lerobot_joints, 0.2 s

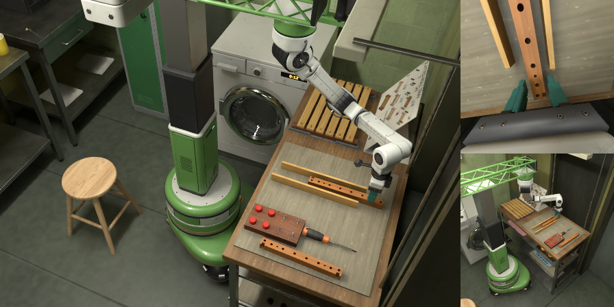R joints -49 39 85 97 -40 -99 -41, 735 -94 919, 0 0 -100, 0 100 0, 42. Torso joints 605. Base. Camera 673 -1287 2311, -28 62 -73, 91 40 -1
{"j1.pos": -48.9, "j2.pos": 39.3, "j3.pos": 84.6, "j4.pos": 97.1, "j5.pos": -39.5, "j6.pos": -98.9, "j7.pos": -41.5, "grip.pos": 45, "t1.pos": 605.3, "forward.pos": 0.0, "left.pos": 0.0, "turn_left.pos": 0.0}

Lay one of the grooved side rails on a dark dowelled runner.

{"j1.pos": -49.2, "j2.pos": 38.9, "j3.pos": 85.1, "j4.pos": 96.7, "j5.pos": -39.1, "j6.pos": -98.3, "j7.pos": -41.2, "grip.pos": 45, "t1.pos": 605.2, "forward.pos": 0.0, "left.pos": 0.2, "turn_left.pos": 0.0}
